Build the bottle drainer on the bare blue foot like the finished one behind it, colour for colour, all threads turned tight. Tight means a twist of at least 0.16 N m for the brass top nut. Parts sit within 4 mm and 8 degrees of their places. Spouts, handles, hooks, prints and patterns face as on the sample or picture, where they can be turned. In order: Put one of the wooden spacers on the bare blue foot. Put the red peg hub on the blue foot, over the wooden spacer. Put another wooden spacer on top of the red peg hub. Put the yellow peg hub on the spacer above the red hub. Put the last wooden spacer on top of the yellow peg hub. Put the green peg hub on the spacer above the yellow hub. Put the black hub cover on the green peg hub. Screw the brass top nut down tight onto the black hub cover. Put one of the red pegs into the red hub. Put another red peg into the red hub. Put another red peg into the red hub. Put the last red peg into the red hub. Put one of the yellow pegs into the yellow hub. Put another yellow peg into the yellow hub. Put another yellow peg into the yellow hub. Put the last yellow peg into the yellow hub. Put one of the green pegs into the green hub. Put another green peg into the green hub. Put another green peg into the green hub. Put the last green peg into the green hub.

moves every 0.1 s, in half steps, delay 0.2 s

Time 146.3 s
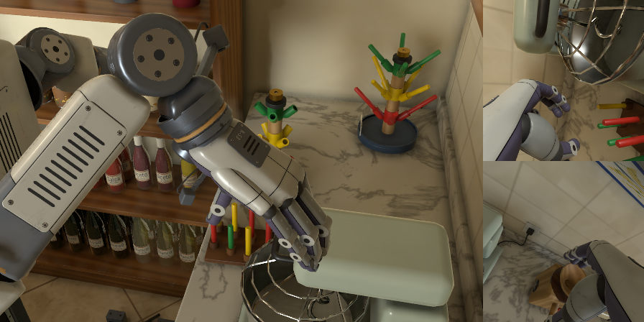C539 R505603349500600500593500464096t515488623i521606624m504606625r487607622l472604602e428597311 L514685449537579548417505556041t515481624i524426625m506426625r490460566l479461560e459661520

L471524523503490500500e452554492
L473524527504488501500e450550493
L474522528504488501500e453544493
L477518531506488502500e456534495
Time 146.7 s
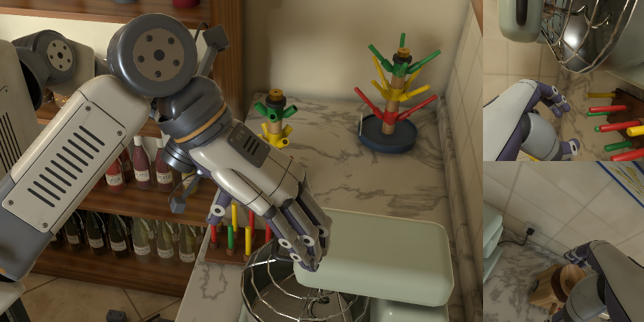C539 R505603349500600500593500464096t515488623i521606624m504606625r487607622l472604602e428597311 L508690454534578552413504550041t515481624i524426625m506426625r490460566l479461560e449672518

L479516529505490504500e460530497
L481514526503490502500e465522497
L483512523503492502500e471518499
L488508516503494500500e480512497
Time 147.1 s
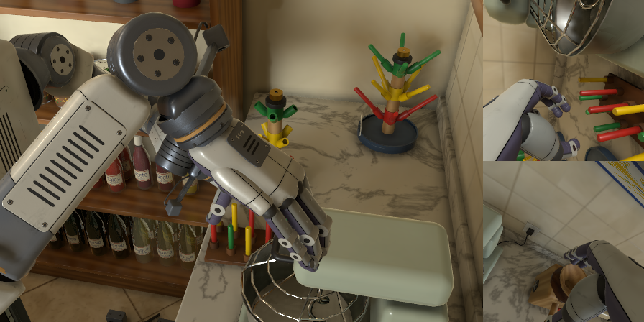C539 R505603349500600500593500464096t515488623i521606624m504606625r487607622l472604602e428597311 L504693460528577557410501543041t515481624i524426625m506426625r490460566l479461560e440678518

L493506510503496500500e487508498
hold
hold
L500502503t500499500m500501500
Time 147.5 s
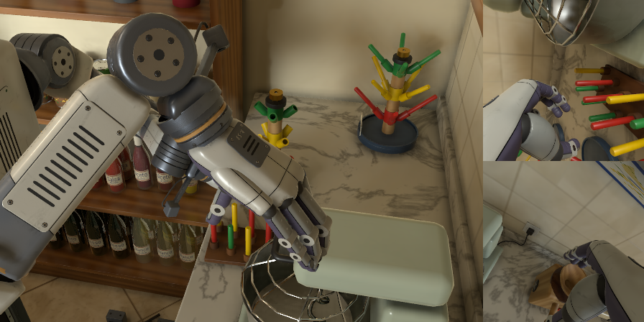C539 R505603349500600500593500464096t515488623i521606624m504606625r487607622l472604602e428597311 L502694463526576559408500540041t515481624i524426625m506426625r490460566l479461560e437680517

L509508519499508502500t500496500i500501500
L515516534499516502500t500488498i500505500m500505499r500500498l500500498
L509524529500526500500t500496500i500501500m500502500r499500500l500501500
L494530511500530500500t501490498i499506499m500506499r500500498l500500498
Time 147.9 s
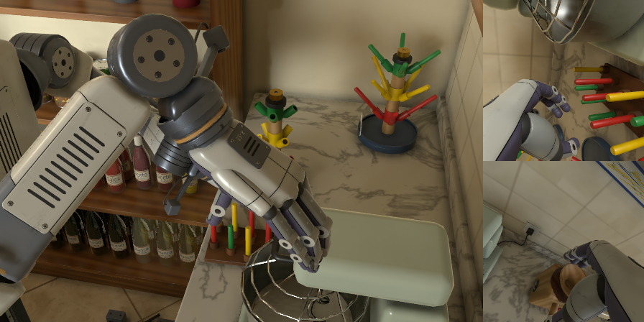C539 R505603348500600500593500464096t515488623i521606624m504606625r487607622l472604602e428597311 L503696466529577557411500545035t515477624i524427625m506427625r490460565l479461559e435677523

L481528489500528500500t500505501i500499500m500499501r500500501l500500501
L477522473500522500500
L483512475t499507501i501498501
hold
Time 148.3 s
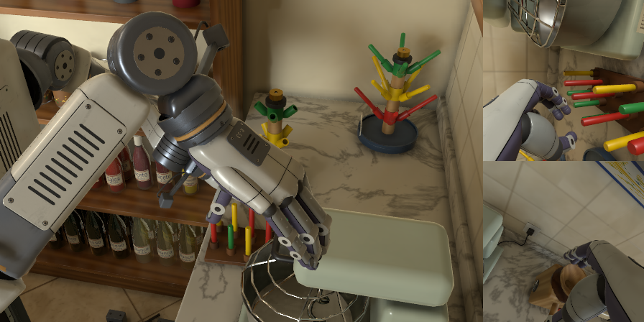C539 R505603349500600500593500464096t515488623i521606624m504606625r487607622l472604602e428597311 L501701465539577551421500561032t515475624i523429625m506429625r490460565l479461559e430672530

hold
hold
hold
hold
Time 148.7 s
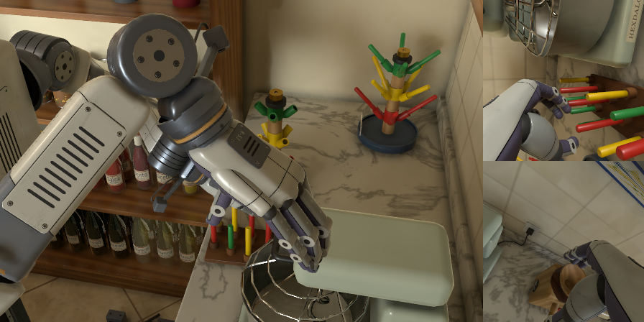C539 R505603349500600500593500464096t515488623i521606624m504606625r487607622l472604602e428597311 L500702463540577551422500562035t515478624i524428626m506428626r490460566l479461559e430672530

L505518506t500495500i500506500m500505500
L509536514
L511544518t500495500i500506500m500506500
L511536516t500496500i500505500m500505500
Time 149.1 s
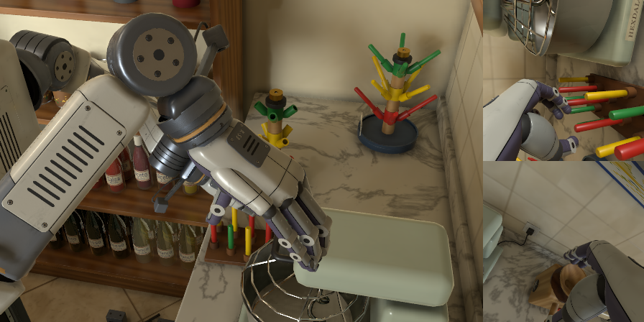C539 R505603349500600500593500464096t515488623i521606624m504606625r487607622l472604602e428597311 L501705465539577551421500562028t515475624i524433626m506432626r490460566l479461559e429672531

L507524510t500496500
L504514505t500501500i500502500m500501500
Lt500496499i499503499m500503499r500500499l500500499
Lt500498500i499500500m500501500r500500501l501500500
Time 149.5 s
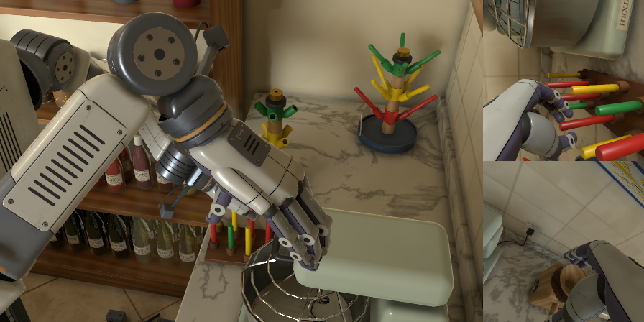C539 R505603349500600500593500464096t515488623i521606624m504606625r487607622l472604602e428597311 L503711467539577551421500562019t515471624i524437626m506436626r490460566l479461559e427672532

Lt500496499i499501499m500502499r500499500
Lt500494499i500503499m500503499r500499498l500500498
Lt500497500i501504500m500505500r500500501l500500501
Lr500500501l500500501
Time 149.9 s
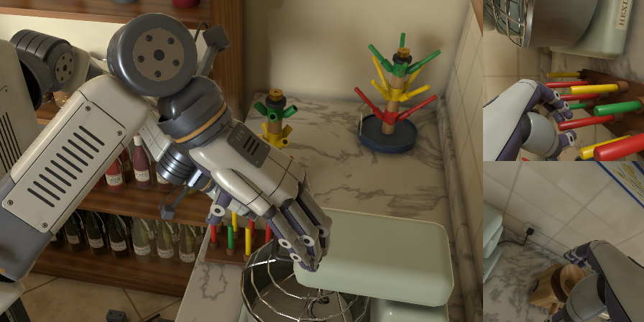C539 R505603349500600500593500464096t515488623i521606624m504606625r487607622l472604602e428597311 L503711467540577551421500562013t515467623i523439625m506439625r490459565l479461559e427672532

Lt500504501i500503501m500504501
Li500505500m501500500
Li500505500m500499500
Li500506500
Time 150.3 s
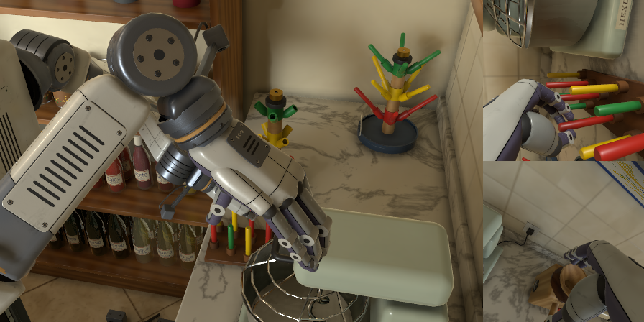C539 R505603349500600500593500464096t515488623i521606624m504606625r487607622l472604602e428597311 L503711467540577551421500562011t515469624i524443626m506443626r490459566l479461560e427672532

Lt500496499i499501499m500502499
Lt501491498i499502498m500505498r500500498l500500498
L500496500t501493499i499500499m500504499r500500497
L500480500i499502499l501500497
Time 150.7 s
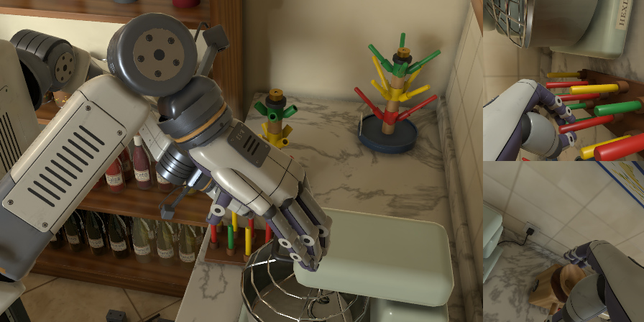C539 R505603349500600500593500464096t515488623i521606624m504606625r487607622l472604602e428597311 L503711467540577551421500562009t515468624i524446625m506444625r490459566l479461559e427672532

L502458501i499504499m500503499r500500497
L506434505500500503500t500494498i499505498r500500497l501500497
L516422512501500506500t500493498m499504498r500500497
L544440535504496518500t500492498m499505499r500500497l500500498
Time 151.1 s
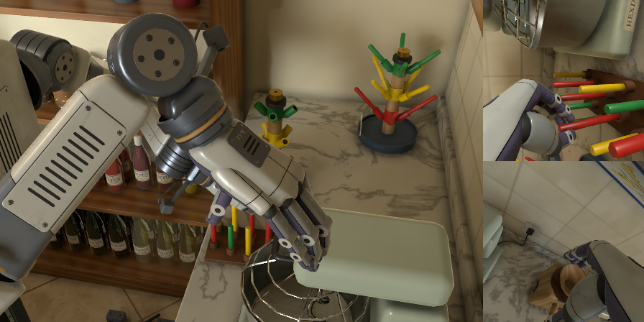C539 R505603349500600500593500464096t515488623i521606624m504606625r487607622l472604602e428597311 L503703467539577551422499562007t515467624i523446625m507444625r490460562l479461556e430669533

L570468560507492528500r500500497l500500498
L588484573508490536500
L591490575508490536500t501491497m500505497r500499498l500499498
L590490574507490535500t501490497i499504499
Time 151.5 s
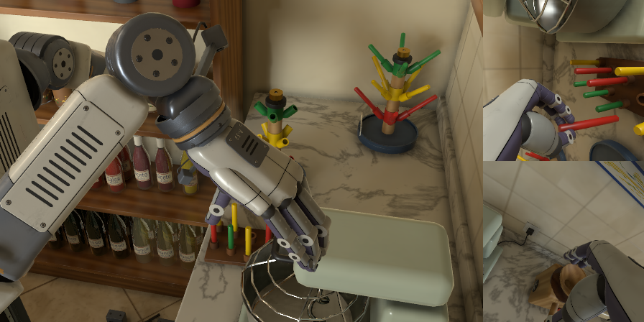C539 R505603349500600500593500464096t515488623i521606624m504606625r487607622l472604602e428597311 L515695478524580555420483558006t515467624i523447625m506445626r490460559l479461553e440662534

L587492574508490533500t501489497m500506497r499499498
L588492573509490534500i499505499r499499499l500499499
L588492573509490534500t500490497
L590494574509490534500r500499499l500499499
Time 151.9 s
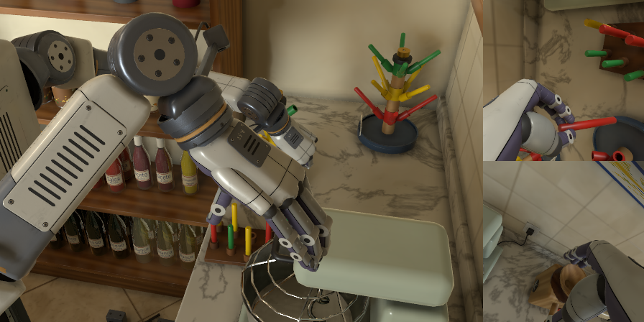C539 R505603349500600500593500464096t515488623i521606624m504606625r487607622l472604602e428597311 L532693493499579561424460551006t515466624i523447625m506445625r490459557l479459552e453658527

L588494573508490533500
L577496564507490530500
L562496554507492525500
L548502546507494520500
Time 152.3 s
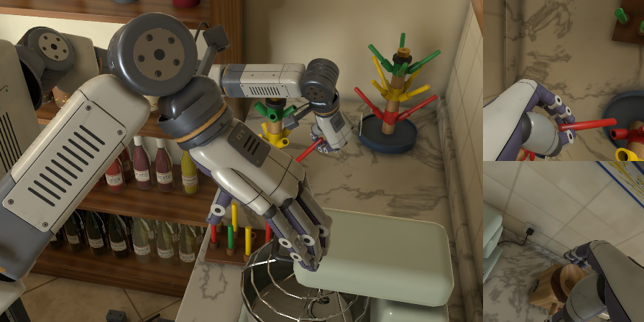C539 R506603349500600500593500464096t515488623i521606624m504606625r487607622l472604602e428597311 L549691508476573563432440543006t515467624i523447625m506445625r490458556l478458551e470652513

L521512535508496513500
L499522524505498506500
L492518514503500502500t499490497i499503498r500499500
Lt499493498i500502499m500505497
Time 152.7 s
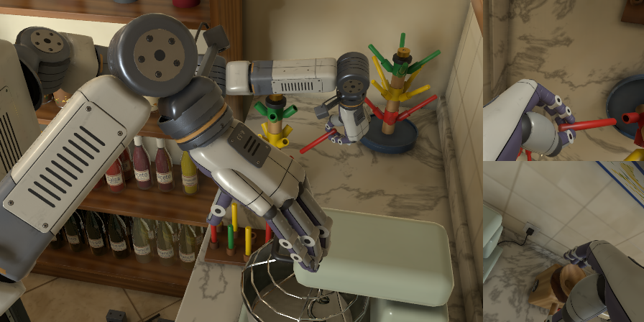C539 R505603348500600500593500464096t515488623i521606624m504606625r487607622l472604602e428597311 L554693515465568565438431539006t515467624i523447625m506445625r490458556l478458551e478646504

L499502502
hold
L498504499
L493512500498498503500
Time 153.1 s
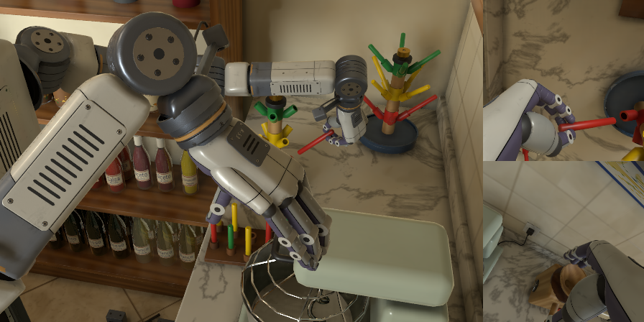C539 R505603349500600500593500464096t515488623i521606624m504606625r487607622l472604602e428597311 L553694516465567565439431538006t515467624i524447625m507445625r490457556l478458551e477647504

L487518500496496505500
L488516499496496505500
L493512500498496503500
L494508501
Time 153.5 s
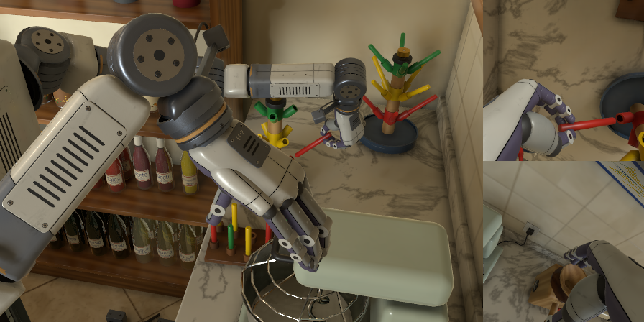C539 R505603349500600500593500464096t515488623i521606624m504606625r487607622l472604602e428597311 L551697516462568563439430538006t515467624i524447625m507445625r490457556l478458551e477648504

L494506501
L492506501
L492508501
L490510503
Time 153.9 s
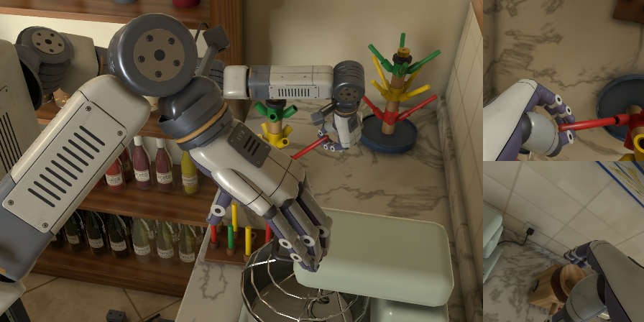C539 R505603349500600500593500464096t515488623i521606624m504606625r487607622l472604602e428597311 L550698516461568563440430538006t515467624i524447625m507445625r490457556l478458551e476649505

L490510503
hold
Lt500491497m499506497
Lt501490497m499507497
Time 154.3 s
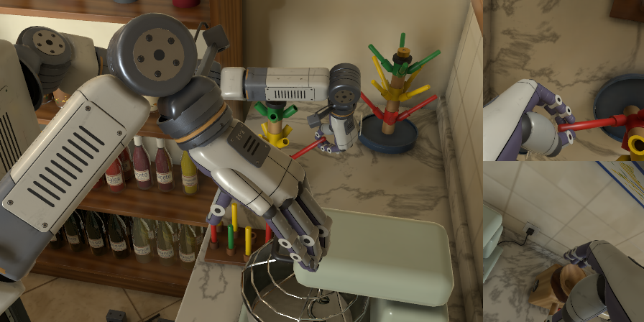C539 R505603349500600500593500464096t515488623i521606624m504606625r487607622l472604602e428597311 L549700516461568563439430538006t514467624i524448625m507445625r490457556l478458551e474650506

Lt501489497
Lt502486496i499504499m499509496
L496504502t502481494i498506498m499511495
L493508502
L488514503t502481493m499511494
L481520506i499506497m499512494
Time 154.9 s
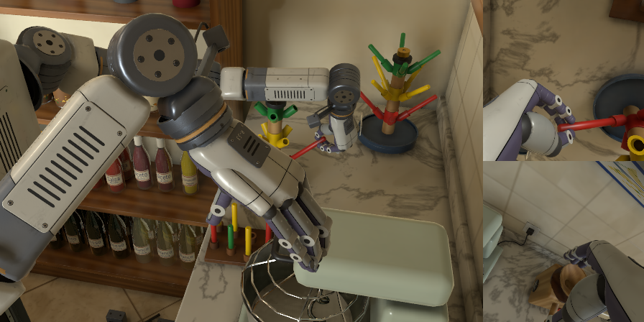C539 R505603349500600500593500464096t515488623i521606624m504606625r487607622l472604602e428597311 L548700516462568563439430538005t514466624i523448625m506445625r490457556l478458551e474651507

L477526508
L476526509
hold
hold
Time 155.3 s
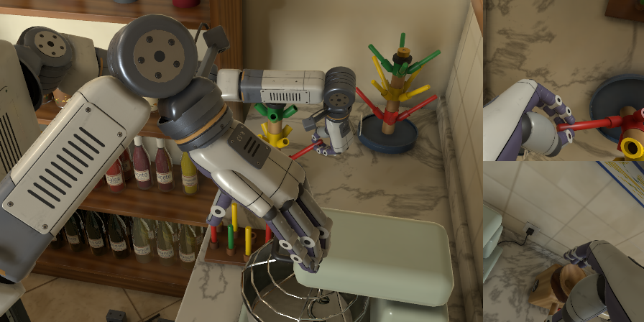C539 R505603348500600500593500464096t515488623i521606624m504606625r487607622l472604602e428597311 L546703517462568563439430538003t514465624i524449624m505445625r490457556l478458551e471653510

L499502504499498502500
L504498505499496502500t503482494i499504499m501513493
hold
Lt502483494
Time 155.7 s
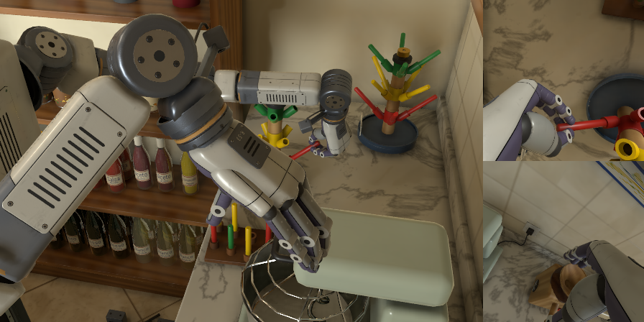C539 R505603348500600500593500464096t515488623i521606624m504606625r487607622l472604602e428597311 L545703517461568562439430538003t514465623i524449624m505445625r490457556l478458551e471653510

Lt500487496i499502499m498510495
Lt500485495i498503499m497511494
Lt501482494m497513493
L502502501t501488497i499503499m499508496
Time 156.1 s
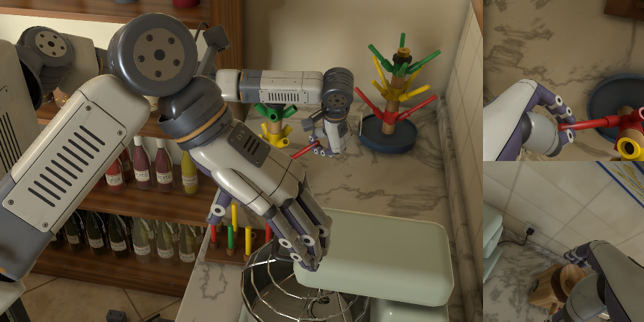C539 R505603349500600500593500464096t515488623i521606624m504606625r487607622l472604602e428597311 L545703517460568562439430537004t515466624i524449625m507445625r490457556l478458551e472653509

L502502501501498498500t501498500i500501500m501502499
L502500501503498500500t501502500i501499500m502499500
L502500501t501504500i501496500m501497500
L507494498t500506499i501490500m501492499r500500501l500500501
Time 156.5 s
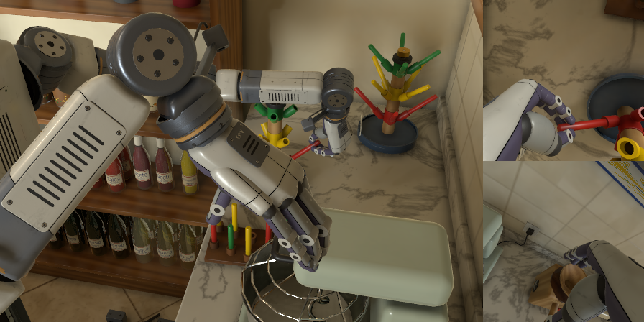C539 R505603349500600500593500464096t515488623i521606624m504606625r487607622l472604602e428597311 L545703517460568562438430537005t515467624i524449625m506444625r490457556l478458551e472653509

L516480489t500515499i501481500m500483499r500501502l500500503
L522466477497504498500t500510500i500484500m500486500r500502506l500501503
L523458459494510495500t500505501m499492501r500501504l501502505
L514462448492518491500i499496501m499499501r500503504
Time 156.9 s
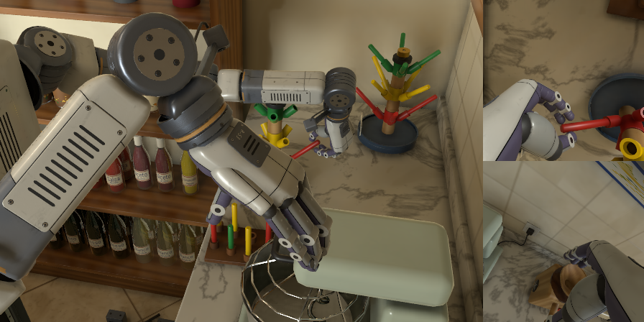C539 R505603349500600500593500464096t515488623i521606624m504606625r487607622l472604602e428597311 L547701516460567562439430536029t515477624i525435625m507432625r490458558l478459553e474651506

L493478445488526486500r500502503l500500503
L472496450486530482500t500499500r500501503l500500502
L463504453485532484500r500500502l500500502
L463506453485530484500l501501502
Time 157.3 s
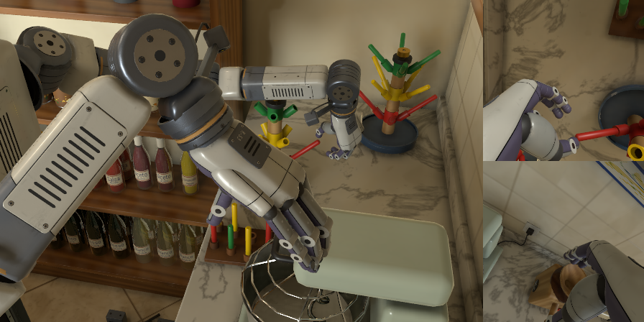C539 R506603348500600500593500464096t515488623i521606624m504606625r487607622l472604602e428597311 L549695506474574562440438550036t515479625i524428626m506428626r490461563l478460557e470654511

L465506449485530484500r500499501
L464506448483532483500r500499501
L465506449483532483500
L465506454485532484500
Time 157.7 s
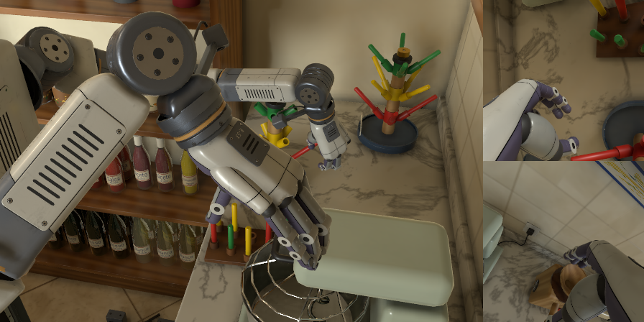C539 R505603349500600500593500464096t515488623i521606624m504606625r487607622l472604602e428597311 L542696496497582557446451568036t515479625i524428626m506428626r490460565l479461559e460659520

L464508454485532484500
L466508452485532484500e459500535
L466508452485530484500e461500533
L467506453486530482500
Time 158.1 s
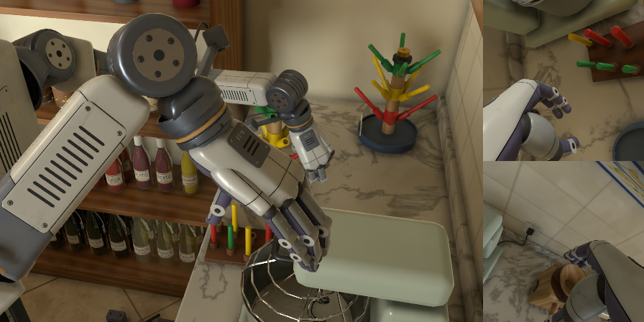C539 R505603349500600500593500464096t515488623i521606624m504606625r487607622l472604602e428597311 L536698485520587546459465584036t515478625i524428626m506428626r490460566l479461560e451660528

L467508453485532484500
L467506453483532483500
L466508452483532483500
L467508453486532482500
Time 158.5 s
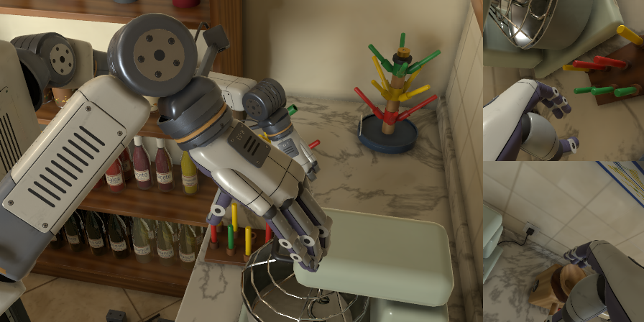C539 R505603349500600500593500464096t515488623i521606624m504606625r487607622l472604602e428597311 L530699475539587530476478595036t515478625i524428626m506428626r490460566l479461560e443661533

L467508453486532482500
L467510453485532484500
L469508457485530484500
L473508460486526485500
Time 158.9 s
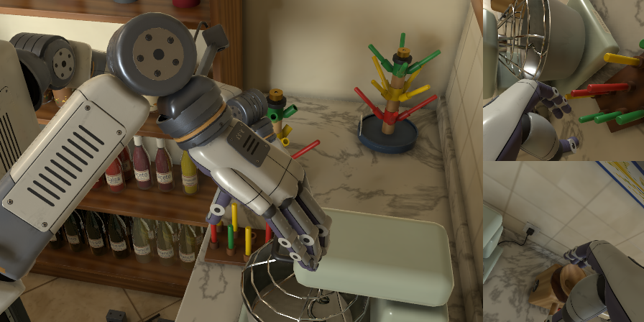C539 R505603349500600500593500464096t515488623i521606624m504606625r487607622l472604602e428597311 L523701464555583510496491599036t515478625i524428626m506428626r490460566l479461560e436661536

L478506469490522487500
L485506479493516492500
L493502490495508496500
L498502496
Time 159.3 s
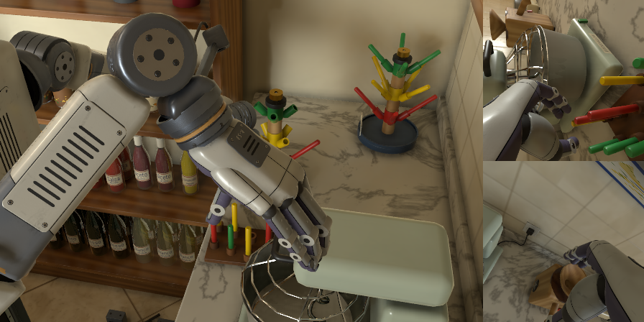C539 R505603349500600500593500464096t515488623i521606624m504606625r487607622l472604602e428597311 L519702456563577493513499599036t515478625i524428626m506428626r490460566l479461560e433662537

hold
hold
L507520498t500495500i500507500m500506500
L515538496
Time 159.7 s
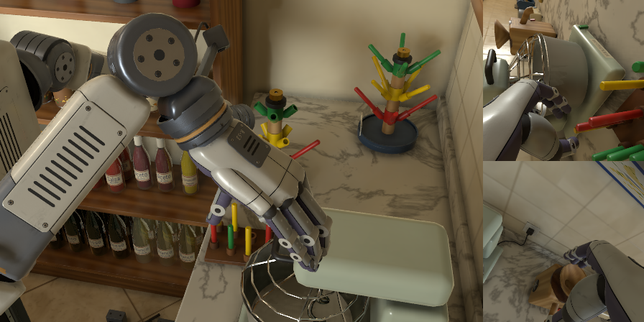C539 R505603349500600500593500464096t515488623i521606624m504606625r487607622l472604602e428597311 L518702455564577490515500599036t515478625i524428626m506428626r490460566l479461560e433663537

L521544495t500495500i500507500m500506500
L520534497t500495500i500504500m500505500
L511524498t500495500
L506512499t500496499i499504499m500503499
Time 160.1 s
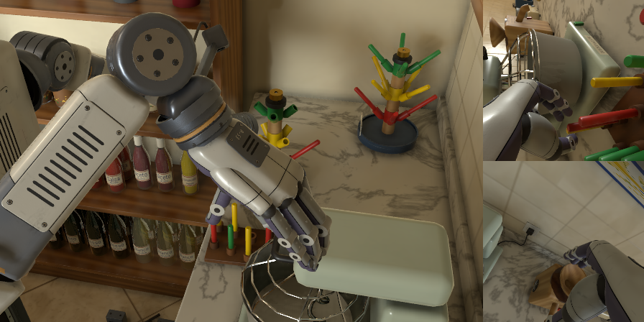C539 R505603349500600500593500464096t515488623i521606624m504606625r487607622l472604602e428597311 L521709454563577490515500599024t515473625i524435626m506434626r490460566l479461560e434667533

Lt500498500i500501500m500501500
hold
Li500499500
hold
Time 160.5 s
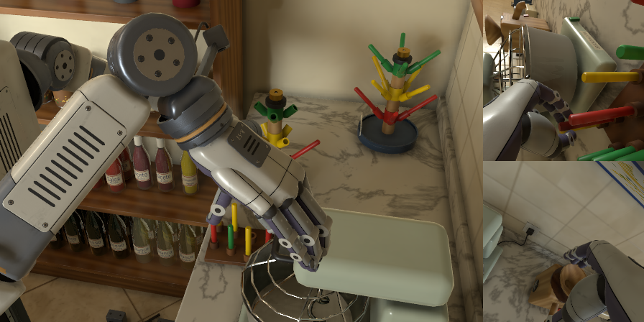C539 R505603349500600500593500464096t515488623i521606624m504606625r487607622l472604602e428597311 L522711454564577490515500599016t515469624i524438626m506437626r490460566l479461560e434668532

Lt500495500i500507500m500506500
Li500506500
Lt500495500i500507500m500506500
Lt500500499i500502499m500506499
Lt500498499i500503499m500502499
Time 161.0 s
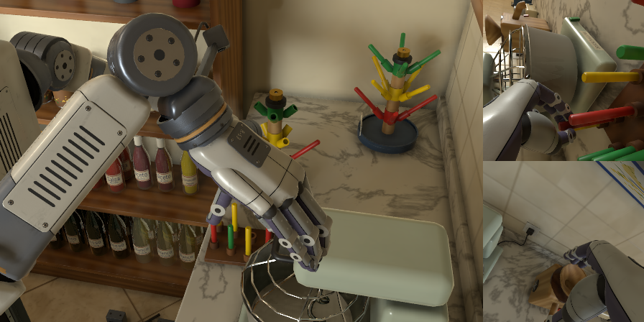C539 R505603349500600500593500464096t515488623i521606624m504606625r487607622l472604602e428597311 L522711454563577490515500599009t515466625i524442626m506443626r490460566l479461560e434668532

Lt500492498i499504499m500502499
Lt501487496i499505498m500502498r500500497l500500498
Lt501485496i498507498m500505498
L500498500t501487496m499506497r500500497l501500497
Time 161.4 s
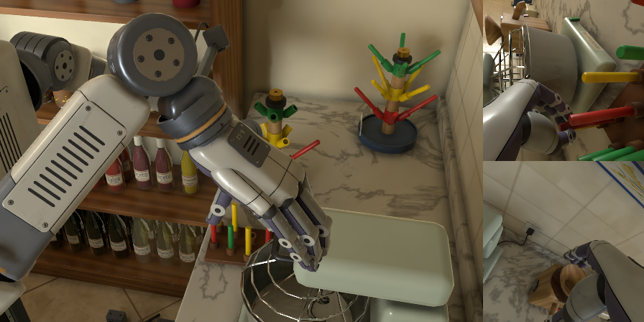C539 R505603349500600500593500464096t515488623i521606624m504606625r487607622l472604602e428597311 L522711454563577490515500599007t515466624i524443626m506444626r490460565l479461559e434668532

L500480500i498508497r500500497l501499497e502496501
L500456500r500500497e505488506
L500430500r500500497l500500498e512474514
L498414503r500500497l500500498e513464520
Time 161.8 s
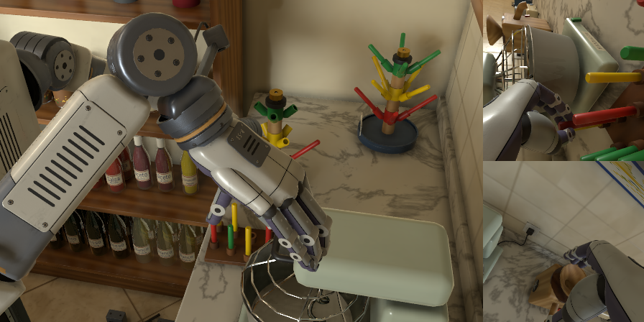C539 R505603349500600500593500464096t515488623i521606624m504606625r487607622l472604602e428597311 L522707454563577490515500599006t515465624i524443626m506444625r490460561l479460555e434667533

L490406520498496496500e494452535
L479416539494490491500m500505498r500499498l500499498e465454544
L466448557490486487500e422492535
L457478568486484485500e387538511
